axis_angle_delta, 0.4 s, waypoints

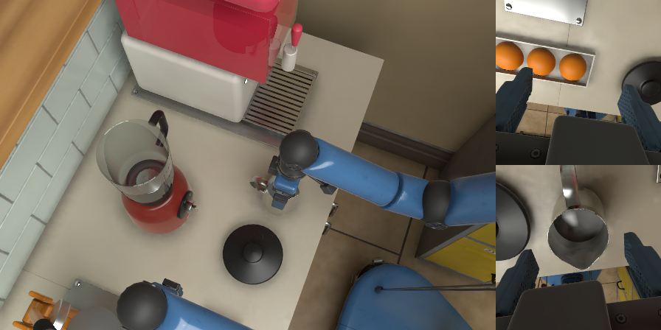R 564 -159 138, 4 0 -100, 2 -100 0, 94. L 682 215 253, 0 0 -100, 0 -100 0, 94. Camera 510 218 1288, 13 -32 -94, -93 -37 0

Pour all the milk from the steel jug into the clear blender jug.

right position: 0.8 0.0 -4.3; rotation: -0.17 0.96 -0.22 2.7
left position: 0.1 0.0 -0.1
